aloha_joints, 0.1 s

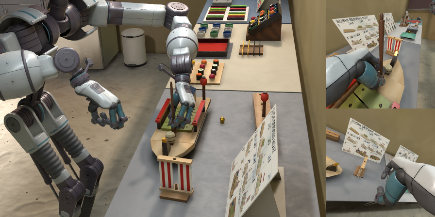R joints 125 98 -96 134 -116 71 -128, 528 -465 282, 1 0 -100, 98 -21 1, 16, tips 24 32 133, 26 84 135, 9 54 93. L joints 102 38 -97 110 72 -34 52, 624 -101 120, -30 -40 -86, -82 58 1, 12, tips 21 -40 153, 35 -72 154, 9 -73 154. Torso joints 482. Base. Camera 1179 -1624 1000, -33 83 -45, 94 34 -6
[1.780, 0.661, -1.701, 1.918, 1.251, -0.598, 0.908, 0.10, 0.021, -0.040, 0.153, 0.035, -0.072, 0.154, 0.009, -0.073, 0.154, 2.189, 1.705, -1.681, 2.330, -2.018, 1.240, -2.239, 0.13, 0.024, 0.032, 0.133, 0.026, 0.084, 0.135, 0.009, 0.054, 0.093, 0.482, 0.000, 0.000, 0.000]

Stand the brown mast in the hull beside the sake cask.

[1.775, 0.661, -1.701, 1.916, 1.247, -0.593, 0.908, 0.00, 0.024, -0.061, 0.147, 0.032, -0.060, 0.150, 0.008, -0.064, 0.150, 2.189, 1.705, -1.681, 2.330, -2.018, 1.240, -2.239, 0.13, 0.024, 0.032, 0.133, 0.026, 0.084, 0.135, 0.009, 0.054, 0.093, 0.482, 0.000, 0.000, 0.000]
